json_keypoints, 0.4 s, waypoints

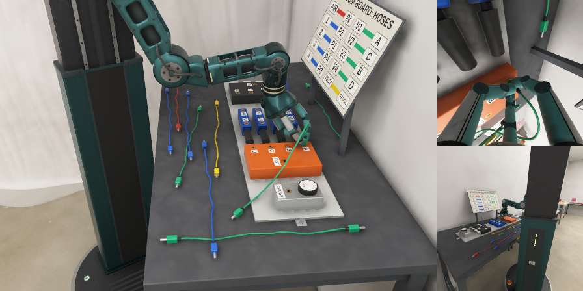R 322 411 61, 54 32 -78, 75 25 62, 3, tips 0 3 143, 11 6 151, -12 7 151. Base. Camera 1010 -271 647, -72 43 -54, 52 86 0
{"arm": {"points": [256.7, 373.3, 154.5, 313.2, 408.6, 54.1, 330.3, 414.2, 68.3], "thumb": [0.0, 2.9, 142.6], "index": [10.8, 6.3, 151.3], "middle": [-12.1, 7.0, 151.3]}, "base": [0.0, 0.0, 0.000]}

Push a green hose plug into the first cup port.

{"arm": {"points": [261.1, 375.5, 145.7, 305.2, 406.2, 35.3, 344.8, 419.4, 67.2], "thumb": [0.0, 14.7, 134.4], "index": [-26.2, -14.8, 116.5], "middle": [25.1, -14.1, 117.3]}, "base": [0.3, 0.0, 0.000]}
